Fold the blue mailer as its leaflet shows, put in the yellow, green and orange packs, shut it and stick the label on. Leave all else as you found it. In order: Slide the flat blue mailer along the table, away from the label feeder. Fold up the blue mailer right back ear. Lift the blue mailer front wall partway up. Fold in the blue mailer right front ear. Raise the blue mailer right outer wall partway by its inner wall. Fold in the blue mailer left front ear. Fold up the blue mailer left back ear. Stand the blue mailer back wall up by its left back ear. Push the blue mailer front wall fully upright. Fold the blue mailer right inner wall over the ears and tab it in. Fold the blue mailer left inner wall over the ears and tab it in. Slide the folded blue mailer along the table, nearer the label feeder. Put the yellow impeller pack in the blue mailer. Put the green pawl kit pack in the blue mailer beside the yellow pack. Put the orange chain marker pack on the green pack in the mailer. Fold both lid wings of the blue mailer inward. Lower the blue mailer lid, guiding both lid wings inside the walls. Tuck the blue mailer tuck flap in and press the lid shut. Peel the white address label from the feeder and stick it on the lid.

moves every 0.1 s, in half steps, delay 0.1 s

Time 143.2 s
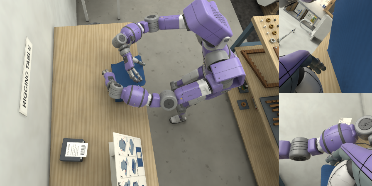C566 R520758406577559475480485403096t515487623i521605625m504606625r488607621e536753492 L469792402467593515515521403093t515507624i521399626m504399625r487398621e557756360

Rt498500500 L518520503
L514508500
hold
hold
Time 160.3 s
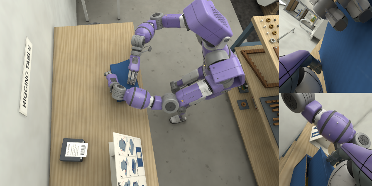C566 R508779408485594468493467406096t516490623i521606624m504606625r488607621e547764508 L471794403467593515515521404092t515507624i521401626m504399625r487398621e559759358

Li502498499
Rt494502500 Li503498498
Li503498498
Rt495502500 Li503497497
Ri500495502 Li503495497
Li503494496
R502504500508498501500 Li502492497
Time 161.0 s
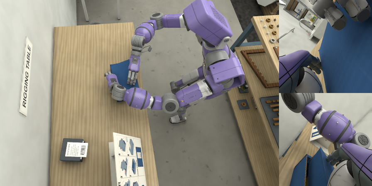C566 R508779407485594468493467406096t517490623i521606624m504606625r488607621e547764508 L471795402467593515516521404094t515507624i522398624m504399625r487398621e559759358

R510510500518496501500 Li502496499
R517516497527496499500 Li501499500
R521518498532498493500i502496501 Li501500501
R520522500533498487500
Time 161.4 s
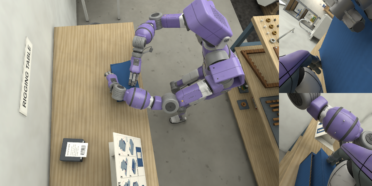C566 R512783408489598486492485401096t516490623i519604624m504606625r488607621e544761505 L471795402467593515515521403095t515507624i522396624m504399625r487398621e559760358

R518526499531498485500i504497501
R513524498525500486500t497502500 L502502500500500500500i501501501
R506512499514500492500t501499500i502499500
Rt503497500i499502499 L500502500i500502501
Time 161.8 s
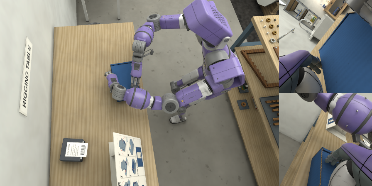C566 R514786408496600499491499400096t512492623i523602625m503608625r488607621e540759499 L471794402467593516515522404095t515507624i522395624m504399625r487398621e559760358

R502504500502498498500t503496500i498504499m501498500 Li500503501
Li500504501
R500504500m502497501
Li500503501
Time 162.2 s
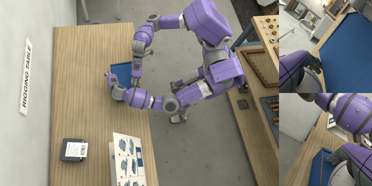C566 R514786408497600499492499400096t515488623i521606624m504607625r488607621e540758499 L471795402467593515515521404093t515507624i521399625m504399625r487398621e559760358

R500504502502500500500
Rm502497501
R500504500
hold
Rm501496501
Rm501496502
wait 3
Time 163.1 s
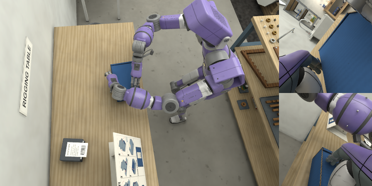C566 R514786408497600499492499400096t515488623i521606624m504607625r488607621e540758499 L471795402467593515515521403093t515507624i521399625m504399625r487398621e559760358

Rm501496501
hold
hold
hold
hold
Li501500500
hold
Rm500496500
L500500500
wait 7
Li500499500
Rm501496502
hold
Rm501495502 Li500501500
hold
hold
hold
hold
hold
hold
Rm501496500
hold
hold
hold
Rm500496501
hold
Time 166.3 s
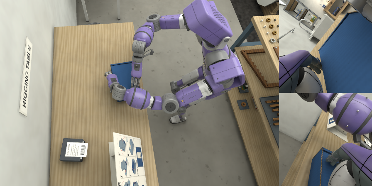C566 R514786408497600499492499400096t515488623i521606624m504606625r488607621e540758499 L471795402467593515515521403093t515507624i521399625m504399625r487398621e559760358

hold
hold
hold
hold
hold
hold
Rm500496502
hold
hold
Li499500500
Rm501496501
hold
Li501500500
hold
hold
Rm500497500
hold
hold
hold
hold
hold
hold
hold
hold
hold
Rm500497501
hold
hold
hold
hold
hold
hold
Rm501497502
hold
hold
Rm500497501
hold
hold
hold
Rm500497500
hold
hold
hold
hold
Rm500497501
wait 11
Rm500498501
hold
Li500501500
Li500501501
hold
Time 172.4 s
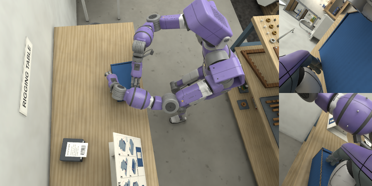C566 R514786408497600499492499400096t515488623i521606624m504606625r488607621e540758499 L471795402467593515515521403093t515507624i521399625m504399625r487398621e559760358

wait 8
Li500499500
hold
hold
hold
hold
R500496502 L495476491500494500500
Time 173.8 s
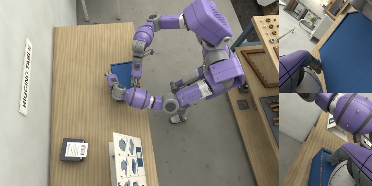C566 R514786408497600499492499400096t515488623i521606624m504606625r488607621e540758499 L471795402467593515515521403093t515507624i521400626m504399625r487398621e559760358

R500486502 L496446479500488500500
R502478500 L510412467
R504478499m500501499 L530394457
R502476500 L557406439
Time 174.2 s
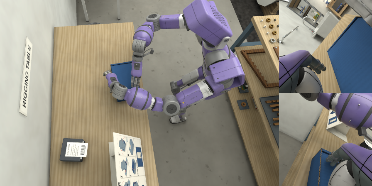C566 R515782408497600500492500400096t515488623i521606624m504605626r488607621e539757498 L474777396466593513520521404093t515507624i521400626m504399625r487398621e561756350

R502476500m500502499 L580438425
R502478500m500501500 L596464415
R502478500 L603476410e585510409
R502478502498502500500 L603484412e592502415
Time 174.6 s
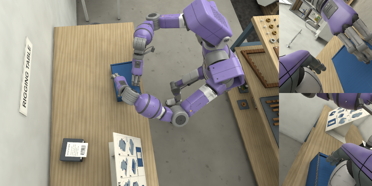C566 R515777409497600500492500400096t515488623i521606624m504606625r488607621e538754498 L493767378465593513521521404093t515507624i521400626m504399625r487398621e576757331

R503478505496504499500t500509502i500497501m500497500r500496500 L603484412503500496500
R505474507496508501500t500514502i500492501m500491500r500490500 L603482410505492493500
R507472509493510503500t500517501i500489501m500488500r500487500 L598480414510482488500t500497500m500503500r500504500
R506472511491510503500t500512500i500487500m500488500r500487500 L582482427516470476500t500495500i500501499m500506500r500506500
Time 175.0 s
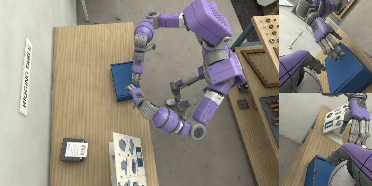C566 R516772410496600497488497401087t515498625i521600626m504601625r488600621e539753501 L513763361467593514525523406093t515507624i521400626m504399625r487399621e598755315

R506474511491512503500t500510500i500489500m500488500r500487500 L559484443524460470500t500495500i500501499r500506500
R504476513491512503500t500512500i500488500m500488500r500487500 L540486456526454466500t500496500i500500499m500506500r500506500
R504478511492512501500t500515500i500488500m500488500r499487500 L528490466526452466500t500495500m500505500r500506500
R504478511490512500500t500512500i500488500m500488500r499488500 L521490473526452468500t500495500m500505500r500506500
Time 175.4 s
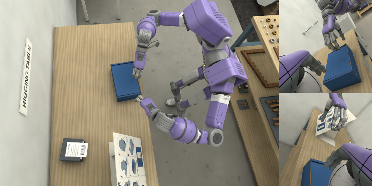C566 R517766412494599490478489403053t515515625i521583625m504584625r488582621e540753505 L526760349484596524562529427080t515501624i521405627m504407625r487407621e613750309

R506478511489512502500t500508500i500488500m500488500r500489500 L516492476526454468500t500496500i500491498m500505500r500506500
R506476513491512503500t500502500i500495500m500493500r500495500 L516492476526452468500t500496500m500505500r500506500
R506478511491512503500t500502500i500495500m500495500r500496500 L516492476526452468500t500496500m500505500r500506500e545452486
R506478511491512503500t501502500m500499500 L516492476526452468500t500496500m500505500r500505500
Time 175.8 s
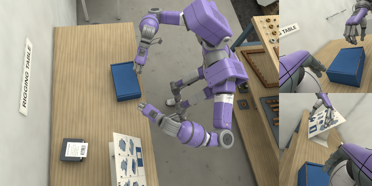C566 R518761414490598484469481407035t515522625i521573625m504573625r487572621e542753509 L530757345496592539589521460074t515495624i521398626m504413625r487415621e623741306

R506478511491512503500t501512497i500492498m500496499e507492519 L518492479526452468500t500496500m500505500r500505500
R504476511491512503500t500503499i500498499m500498499 L518492479526452468500t500496500m500505500r500505500
R505478509491510503500t500498500i501500500m500498500 L518492481524456470500t500496500m500505500r500505500
R503488507494506501500i500503501 L510496488513474482500t500496500m500505500r500505500
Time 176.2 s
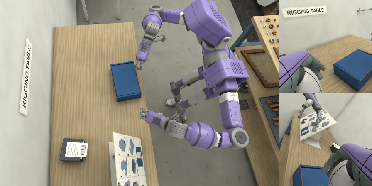C566 R519756416487597478462475411026t515528623i521568624m504570625r487570621e544752513 L534755341500583556600502497067t515491624i521398625m504419625r488421621e632722304

Rm500500501 L503500494505492495500t500496500m500505500r500505500
L498500498t500496500m500505500r500505500
R500500498 Lt500496500m500505500r500504500
Lt500497500m500505500r500505500
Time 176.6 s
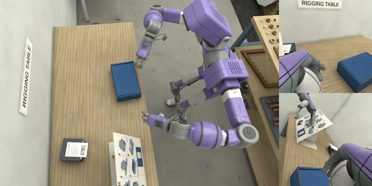C566 R519755417487596477461474412031t515524624i521570625m504570626r487570621e544752514 L535755340500582558600500501060t515486624i521398625m504425625r488427621e633719305

Lt500497500m500505500r500504500
Lt500497500m500505500r500504500
Lt500497500m500505500r500504500
Lt500497500m500505500r500504500
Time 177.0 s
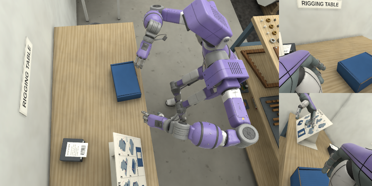C566 R520755417487596477461474412031t515524624i521570625m504570626r487570621e544752514 L535755340500582558600500501054t515483624i521398625m504431625r488431621e633719305

Lt500496500m500505500r500504500
Lm500505500r500504500
Lt500496500m500505500r500504500
Lt500496500m500505500r500504500
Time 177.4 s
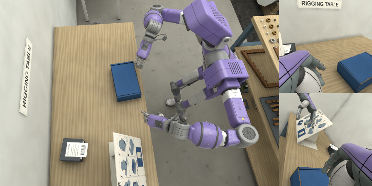C566 R520755417487596477461474412031t515524624i521570625m504570626r487570621e544752514 L535755340500582558600500501047t515479625i521398625m504437625r488436621e633719305

Lt500496500m500505500r500504500
Lt500496500m500505500r500504500
Lt500496500m500505500r500504500
Lt500496500m500505500r500504500
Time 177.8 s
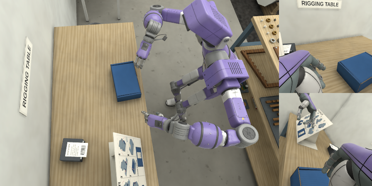C566 R520755417487596477461474412031t515524624i521570625m504570626r487570621e544752514 L535755340500582558600500501040t515475625i521398625m504443625r488441621e633719305

Lt500496500m500505500r500504500
Lt500496500m500504500r500504500
Lt500496500m500503500r500505500
Lt500496500
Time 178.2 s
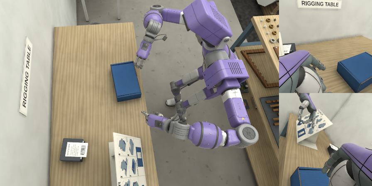C566 R520755417487596477461474412031t515524624i521570625m504570626r487570621e544752514 L535755340500582558600500501032t515470625i521398625m504448625r488446621e633719305

Lt500496500
Lt500496500
Lt500496500
Lt500496500
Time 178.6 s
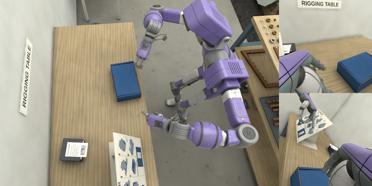C566 R520755417487596477461474412031t515524624i521570625m504570626r487570621e544752514 L535755340500582558600500501026t515465625i521398625m504450625r488449621e633719305

Lt500496500
Lt500496500
Lt499496500
Lt499495500
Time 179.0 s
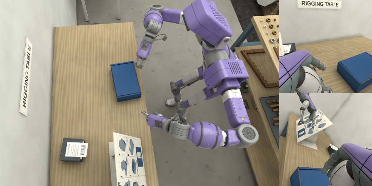C566 R520755417487596477461474412031t515524624i521570625m504570626r487570621e544752514 L535755340500582558600500501022t515460625i521398625m504450625r488449621e633719305

Lt500495498i500502500m500501499r500480500
Lt502486494i500509502m500504498r500481500
Lt500499500i500502500m499500500r500503500
Lm500500501r500505500
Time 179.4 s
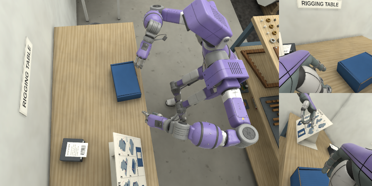C566 R520755417487596477461474412031t515524624i521570625m504570626r487570621e544752514 L535755340500582558600500501008t516452622i520408628m504450625r487434622e633719305

Lm500499500
Lr500503499
Lr500505500
hold
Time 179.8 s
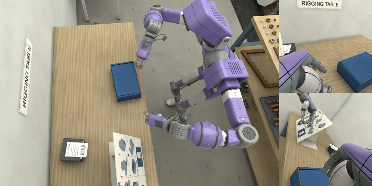C566 R520755417487596477461474412031t515524624i521570625m504570626r487570621e544752514 L535755340500582558600500501014t516456624i520405627m504449625r487442622e633719305

Lt500492496i500497499m500503499r500484500
Lt502480490i500505501m501506497
Lt503472484i500512502m501509495
Lt502480489i500508501m501507496
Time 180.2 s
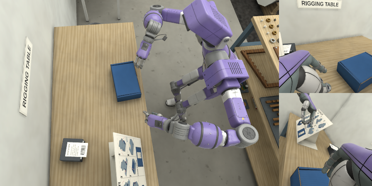C566 R520755417487596477461474412031t515524624i521570625m504570626r487570621e544752514 L535755340500582558600500501000t517445619i520409628m504452624r487431622e633719305

Lt500493496i500503500m500503498
Lt499501502m500501500
Lt499505503i500495499m500500501
Lt498511506i500489498m500497502
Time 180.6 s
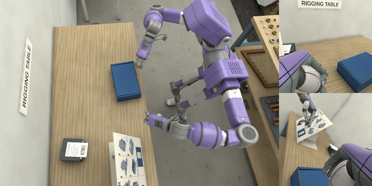C566 R520755417487596477461474412031t515524624i521570625m504570626r487570621e544752514 L535755340500582558600500501000t518435614i520417629m505456622r487428622e633719305

Lt497517508i501484497m500495502
Lt497518509i501483497m499494503
Lt498513506
R500500498
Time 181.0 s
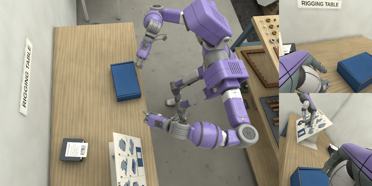C566 R520755417487596477461474412031t515524624i521570625m504570626r487570621e544752514 L535755340500582558600500501008t517450622i521402627m504452624r487428622e633719305

R504500490498496498500
R508502477493490495500e497498495
R513504462487484492500e495494493
R517502448481480491500e492496488 Lm500499500
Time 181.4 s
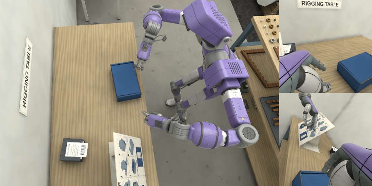C566 R522756410494595470468469410031t515524624i521570625m504570626r487570621e543751512 L535755340500582558600500501011t517452623i521399626m504452624r487428622e633719305

R519502438476478488500e491498484
R520498432472476485500e489498480
R514492429466480484500e488496478
R505490426460486483500e488496476
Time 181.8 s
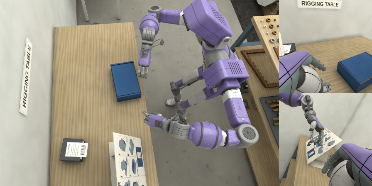C566 R526755394510586450477453415031t515524624i521570625m504570626r487570621e540750508 L535755340500582558600500501011t517452623i521399626m504452624r487428622e633719305

R490488427458492483500e488496474
R473490432458502483500e487494471
R454494439458514483500e486494473
R434500448460524485500e487492471
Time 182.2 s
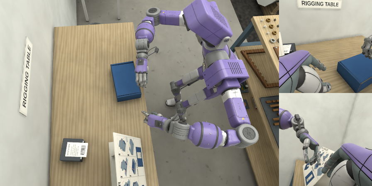C566 R521752380518567428469435431031t515524624i521570625m504570626r487570621e537749502 L535755340500582558600500501011t517452623i521399626m504452624r487428622e633719305

R413508462467534490500e489490472
R399520476473542493500e489490472
R392528491478546496500e488488474
R389536507486550500500e490486476
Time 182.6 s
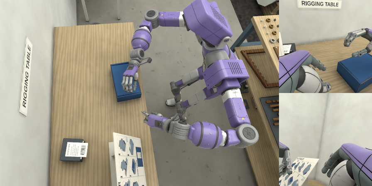C566 R496756374494549413447424461031t515524624i521570625m504570626r487570621e535748496 L535755340500582558600500501011t517452623i521399626m504452624r487428622e633719305

R393538520493550503500e492486478
R399538531497550504500e491486480
R413534535501546504500e493488483
R431526535503538505500e495490485
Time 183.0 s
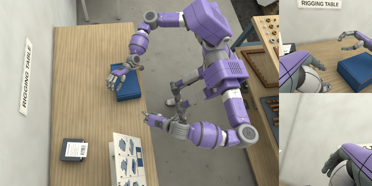C566 R475763381463547420439422483031t515524624i521570625m504570626r487570621e534745491 L535755340500582558600500501011t517452623i521399626m504452624r487428622e633719305

R448522531503530505500e496494489
R468514523503518505500e497496493
R481508513504510503500
hold
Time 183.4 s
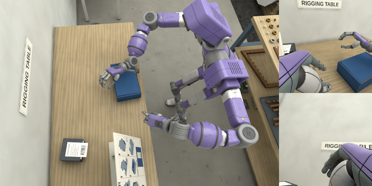C566 R468766385453547426440421488031t515524624i521570625m504570626r487570621e533744490 L535755340500582558600500501011t517452623i521399626m504452624r487428622e633719305

R500502500500502500500
hold
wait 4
R502500498
hold
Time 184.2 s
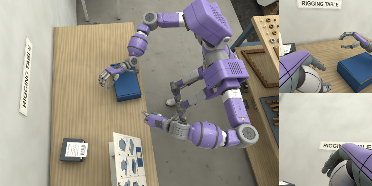C566 R468766385452547426440421489031t515524624i521570625m504570626r487570621e533744490 L535755340500582558600500501011t517452623i521399626m504452624r487428622e633719305

hold
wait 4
B501502500
B503506500
B505511500
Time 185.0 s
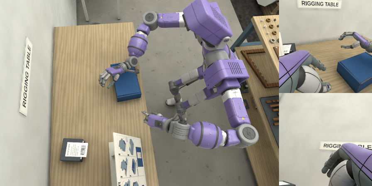C566 R468766385452547426440421489031t515524624i521570625m504570626r487570621e533744488 L535755340500582557600500501011t517452623i521399626m504452624r487428622e633719304

R498500498 B507516500
B508521500
B510525501
B511527501
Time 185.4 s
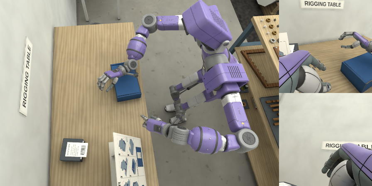C566 R466766375452547426440421489031t515524624i521570625m504570626r487570621e531744479 L533755330500582557600500501011t517452623i521399626m504452624r487428622e631719295

B512531500
B513533500
B514535501
B515536501
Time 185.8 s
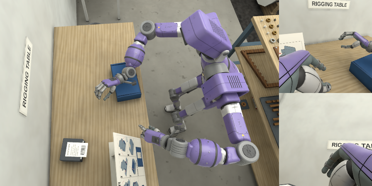C566 R463766362452547426440421489031t515524624i521570625m504570626r487570621e527744464 L530755317499582557600500501011t517452623i521399626m504452624r487428622e628719279

B515536500
B515537500
B515536501
B515536501
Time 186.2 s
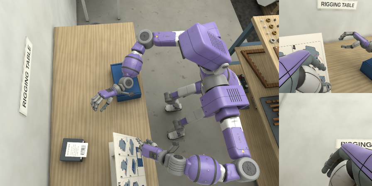C566 R459766344452547426440421489031t515524624i521570625m504570626r487570621e524744447 L526755300499582558600500501011t517452623i521399626m504452624r487428622e625719262

B514535500
B513532500
B512529501
B511525501
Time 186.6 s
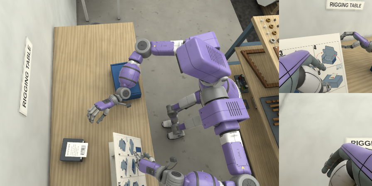C566 R456766327452547426440421488031t515524624i521570625m504570626r487570621e521744432 L523755282499582558600500501011t517452623i521399626m504452624r487428622e622719247

B509521500
B507518500
B505514500
B504509500
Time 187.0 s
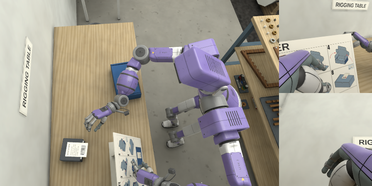C566 R454766319453547426440421488031t515524624i521570625m504570626r487570621e519744423 L521755274499582558600500501011t517452623i521399626m504452624r487428622e620719239

B502504500
hold
hold
hold
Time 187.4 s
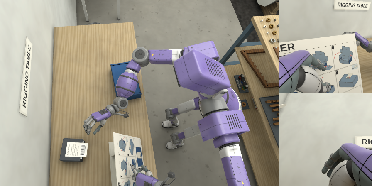C566 R454766317453547426440421489031t515524624i521570625m504570626r487570621e518744422 L521755273499582558600500501011t517452623i521399626m504452624r487428622e620719238

hold
hold
hold
hold
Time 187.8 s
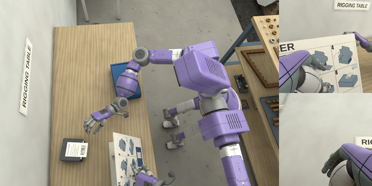C566 R454766317453547426440421488031t515524624i521570625m504570626r487570621e518744422 L521755273499582558600500501011t517452623i521399626m504452624r487428622e620719238

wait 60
R500518476499500504500
R501536451499500506500
R501542441499500506500
R500542445499500508500
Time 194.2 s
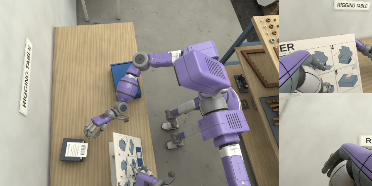C566 R454772309451545425442419489031t515524624i521570625m504570626r487570621e519750413 L521755273499582558600500501011t517452623i521399626m504452624r487428622e620719238

R501546451499500508500
R500550457499502506500e516530434
R499552463499502506500e518526434
R497550469499500506500
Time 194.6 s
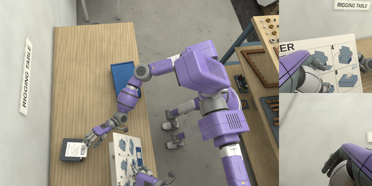C566 R454783299448542425447416490031t515524624i521570625m504570626r487570621e523757398 L521755273499582557600500501011t517452623i521399626m504452624r487428622e620719238

R499534484
hold
hold
hold
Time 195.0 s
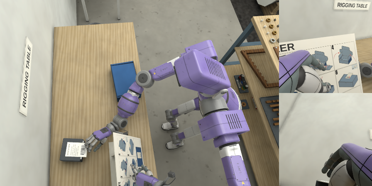C566 R453787297448541425448415490031t515524624i521570625m504570626r487570621e525759393 L521755273499582558600500501011t517452623i521399626m504452624r487428622e620719238

hold
hold
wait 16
R480502498t500502500i500499500m500498500r500498500
R462504499t500503500 Lt498508502i500505501m500493502r500499500
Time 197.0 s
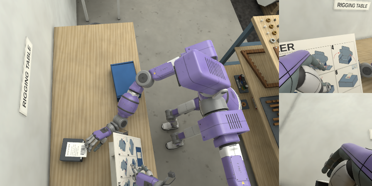C566 R450787297448541425448415490030t515524624i521570625m504569626r487570621e525759392 L521755273499582558600500501011t517452623i521399626m504451624r487428622e620719238

R453502500t500507499i500497499m500498499r500498500 Lt499519502i500511501m499482502r500496500
R457500500t499500500i501500500m500499500 Lt498530502i500520500m499473502r500494500
R475498502t500503500i500498500m500498500 Li500514499m500479500
R492500501t500498501i500500501m500500501 Lt500516499i500511498m501487499
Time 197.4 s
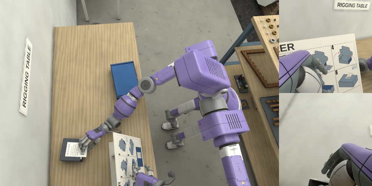C566 R444787297448541425448415490025t515527624i521568625m504567625r487568621e528758382 L521755272499582558600500501040t515477625i521418626m503427626r487423622e620719238

Rt500501500m500499500 Lt500507499m501495499
R500500500t500501500i500499500m500497500r500498500
Rt500505500i500495500m500494500r500496500
Rt500504500r500496500
